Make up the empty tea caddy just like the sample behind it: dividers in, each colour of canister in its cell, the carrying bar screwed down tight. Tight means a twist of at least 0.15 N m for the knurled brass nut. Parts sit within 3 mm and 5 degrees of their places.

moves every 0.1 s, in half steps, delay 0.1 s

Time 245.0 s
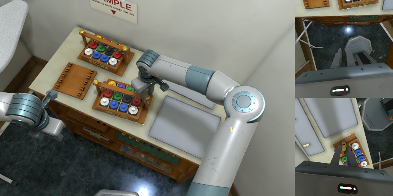C565 R510738364500600500413500451023e574647313 L427714309500600500596500471017e343650311

R504500498500634500500
R504500498500632500500e483474498
R504500498500632500500
R504500496500632500500
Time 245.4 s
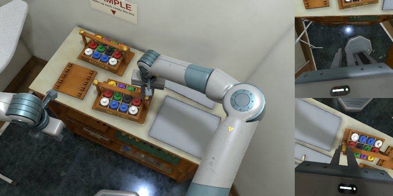C565 R510738364500600500404500527023e572643312 L427714309500600500596500471017e343650311

R504500496500632500500
R504500496500632500500e476466496
R503500494500632500500
R503500494500632500500
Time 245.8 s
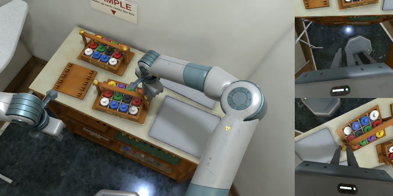C565 R511738364499600500451500587023e569637311 L427714309500600500596500471017e343650311

R501500496500624500500
R501500496500588500500
R503500497500548500500
R501500499
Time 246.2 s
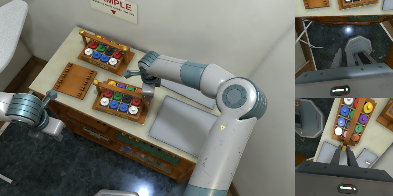C565 R511738363500600500513500599023e565631309 L427714309500600500596500471017e343650311

hold
hold
hold
R501498499500500500500
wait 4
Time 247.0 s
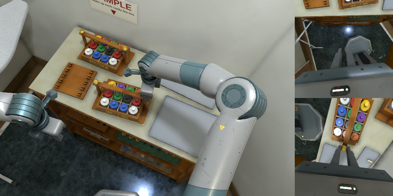C565 R511738363500600500518500598023e565630309 L427714309500600500596500471017e343650311

hold
hold
hold
R501498499500500500510
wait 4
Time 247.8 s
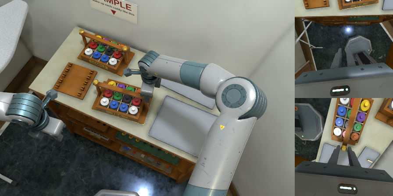C565 R511738363500600500518500598033e565630309 L427714310500600500596500471017e343650311

R497500497
R494500497500488500500e500516508
R496500499500450500500e517540514
R499498499500410500500
R501500499500382500500
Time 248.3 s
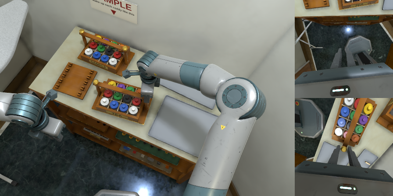C565 R510738363500600500502500600033e565632310 L427714309500600500596500471017e343650311

R501498499500372500500
R501498499501370499500
R500498497501368499500
R500498497500368500500
